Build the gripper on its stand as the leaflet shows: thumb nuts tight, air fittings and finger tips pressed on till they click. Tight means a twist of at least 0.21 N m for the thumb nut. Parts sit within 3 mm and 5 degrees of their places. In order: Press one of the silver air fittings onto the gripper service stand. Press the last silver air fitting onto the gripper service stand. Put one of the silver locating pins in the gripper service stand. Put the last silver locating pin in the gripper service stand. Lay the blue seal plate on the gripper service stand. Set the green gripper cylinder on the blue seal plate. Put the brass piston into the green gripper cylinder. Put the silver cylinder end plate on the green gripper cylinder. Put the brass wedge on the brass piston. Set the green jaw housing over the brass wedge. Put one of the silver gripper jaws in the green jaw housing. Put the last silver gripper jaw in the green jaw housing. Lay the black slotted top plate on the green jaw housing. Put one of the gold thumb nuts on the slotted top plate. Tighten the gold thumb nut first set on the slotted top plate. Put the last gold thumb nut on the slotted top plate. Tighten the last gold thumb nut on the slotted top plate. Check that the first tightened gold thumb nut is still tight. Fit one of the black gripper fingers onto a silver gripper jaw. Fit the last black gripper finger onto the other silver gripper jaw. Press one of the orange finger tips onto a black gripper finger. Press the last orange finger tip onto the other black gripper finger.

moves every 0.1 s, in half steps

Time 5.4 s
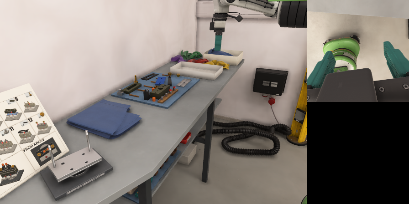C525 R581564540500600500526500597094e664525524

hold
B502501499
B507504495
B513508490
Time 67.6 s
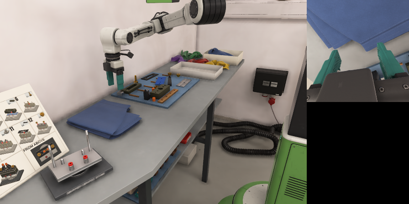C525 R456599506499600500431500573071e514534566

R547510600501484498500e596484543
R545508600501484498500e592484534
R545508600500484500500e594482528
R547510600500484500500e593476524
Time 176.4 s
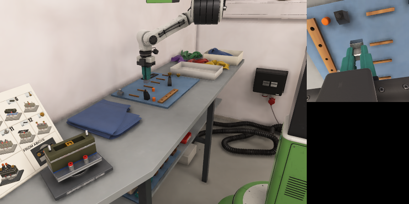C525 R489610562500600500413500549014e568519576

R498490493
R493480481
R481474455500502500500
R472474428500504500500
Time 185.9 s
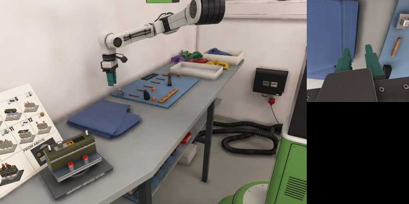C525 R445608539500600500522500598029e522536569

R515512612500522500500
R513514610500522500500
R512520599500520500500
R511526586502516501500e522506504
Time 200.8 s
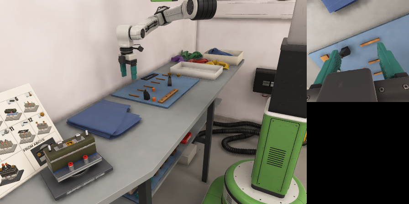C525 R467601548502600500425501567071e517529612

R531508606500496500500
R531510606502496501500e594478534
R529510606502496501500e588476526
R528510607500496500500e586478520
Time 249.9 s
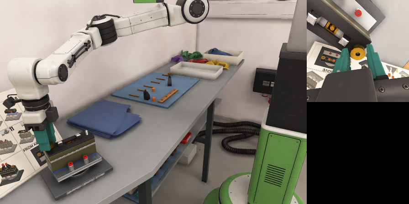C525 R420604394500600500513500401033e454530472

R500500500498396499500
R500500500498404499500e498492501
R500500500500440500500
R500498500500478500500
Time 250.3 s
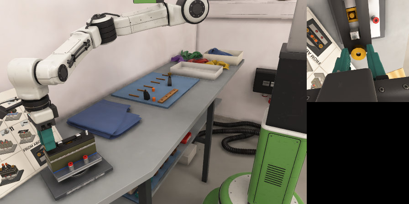C525 R420604394500600500569500428033e454529472

R502498501500496500500
R500500500500500500467
R500500500
hold
hold
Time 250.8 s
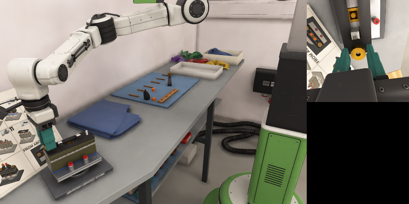C525 R420604394500600500571500429033e454529472

hold
hold
hold
hold
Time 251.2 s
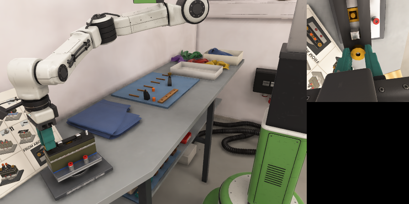C525 R420604394500600500571500429027e454529472

R500498500500506500500
R500498500500542500500
R500498500500582500500
R500498500500600500500e500502500
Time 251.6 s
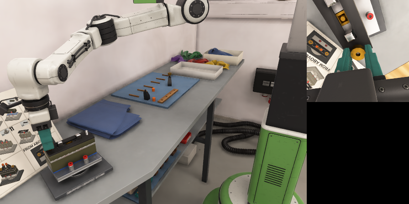C525 R420604394501600500538500407027e454530472

R500498500500604500500
R500498500500604500500
R500498500500604500500e500502500
R500498500502604501500
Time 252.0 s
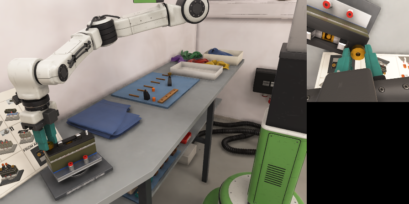C525 R420604394500600500463500407027e454531472

R500498500502604501500
R500498500500604500500e500506500
R500498500500604500500
R501498498500604500500e501504498
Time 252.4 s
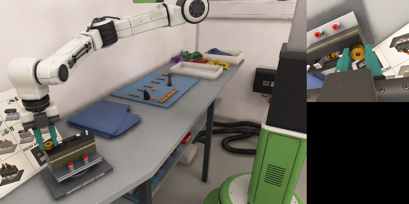C525 R420604395500600500409500459027e454532472

R501498498500604500500
R501498498500604500500
R498498499500606500500e502506501
R498498499500606500500
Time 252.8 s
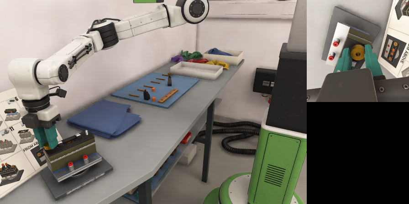C525 R420604395500600500406500534027e455534472

R499498498500604500500
R499498498500604500500e504508501
R499498498499604502500
R498498499499604502500e500506500
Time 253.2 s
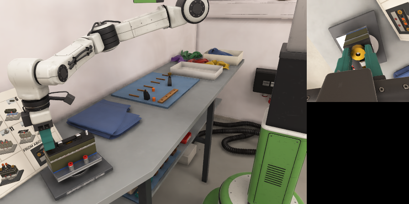C525 R421604394501600500456500590027e455536472

R498498499499604502500
R498498499500604500500
R498498499500604500500e504512499
R498498499500604500500
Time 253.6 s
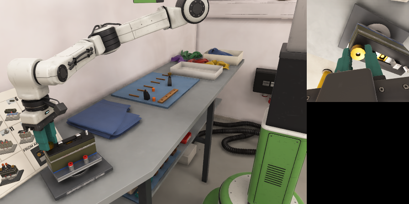C525 R421604394501600500531500595027e456538472

R498498499501604502500e504510499
R498498499501606502500
R498498499500606500500e504512499
R498498499500604500500
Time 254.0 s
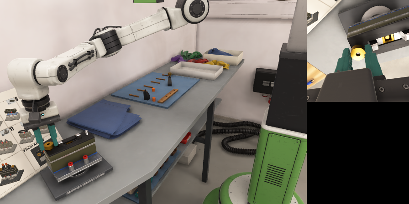C525 R420604394501600500589499546027e457541472

R498498499500596500500
R498498499500562500500
hold
hold
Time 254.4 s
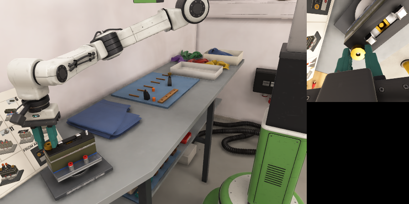C525 R420604394501600500599499511027e458543472

hold
R500498500500500500515
R500498500500500500506
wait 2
R500500500
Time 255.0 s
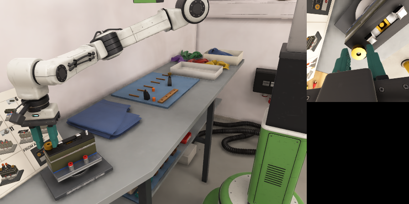C525 R420604394501600500599499511033e458543472

hold
R502500501500476500500e495490503
R502498501500436500500
R499498502499406502500
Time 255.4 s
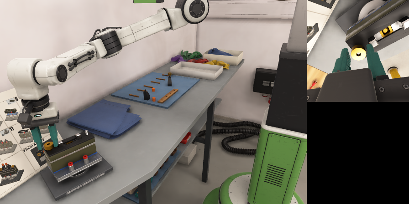C525 R420604394500600500591500540033e457542472

R500498500500396500500e495484503
R500500500500396500500
R500498500500396500500
R500498500500396500500e496484501
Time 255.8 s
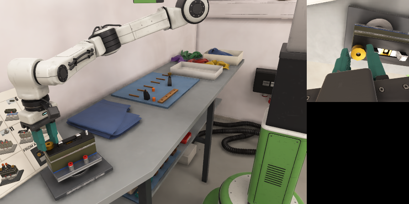C525 R420604394500600500537500593033e456539472

R500498500500396500500
R500500500500396500500
R500500500500396500500e496486501
R500498500500396500500
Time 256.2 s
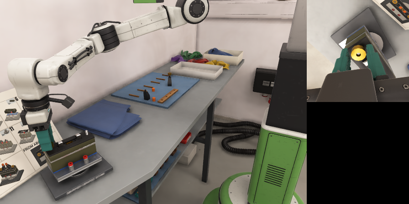C525 R420604394500600500462500593033e456536472

R502498501500396500500
R502500501500396500500e498488501
R500500500500396500500
R500498500500396500500
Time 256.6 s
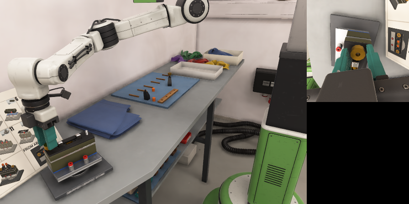C525 R420604394500600500409500540033e455534472

R502500501501396498500e499492498
R500498500500396500500
R500498500500396500500e498488499
R500498500500396500500
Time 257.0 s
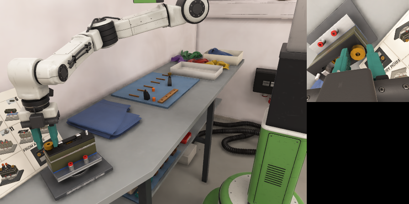C525 R420604394500600500406500465033e455532472

R500500500500396500500
R500500500500396500500e499492498
R500500500500396500500
R500498500500396500500
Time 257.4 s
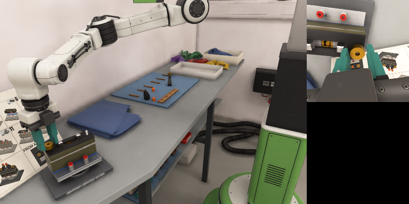C525 R420604394500600500457500410033e454531472

R502500501498396499500e497490503
R500498500498396499500
R499498502500396500500
R502500501500396500500e500496500
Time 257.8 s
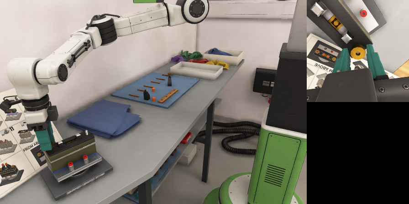C525 R420604394500600500532500405033e454530472

R500500500500396500500
R500498500500420500500
R500500500500460500500
hold
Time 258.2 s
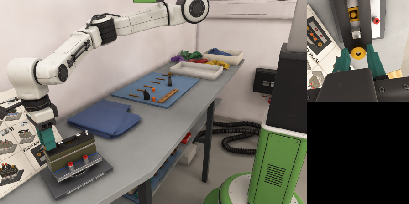C525 R420604394500600500571500429033e454529472

hold
R502500501500502500467
hold
hold
hold
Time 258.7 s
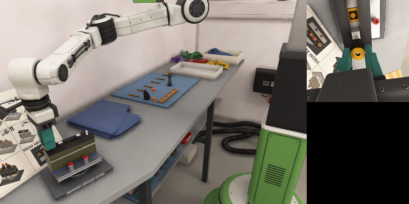C525 R420604394500600500570500429027e454529472

hold
hold
R500498500500522500500e499494498
R500498500500564500500
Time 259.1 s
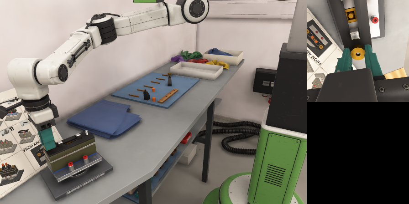C525 R420604394500600500561500421027e454529472

R500498500500592500500
R500498500500602500500e500504500
R500498500500604500500
R500498500500604500500e499500502
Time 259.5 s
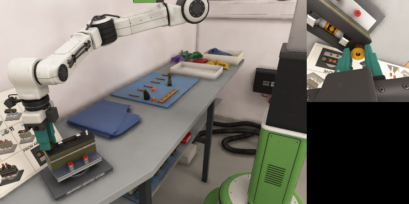C525 R420604394501600500491500400027e454530472

R500498500500604500500
R500498500502604501500
R500498500502604501500e502506499
R500498500500604500500
